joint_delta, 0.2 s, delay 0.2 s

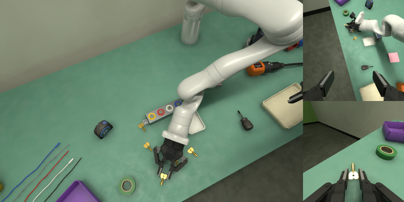R joints 52 75 51 105 9 -43 -60, 746 -144 22, 86 10 -50, 11 -99 0, 24. L joints 14 14 -5 96 -16 53 44, 507 109 309, 23 -33 -92, -81 -58 0, 85. Camera 814 -117 728, -38 -26 -89, -47 88 -6

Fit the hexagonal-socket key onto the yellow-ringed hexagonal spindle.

R499490500503507503501490
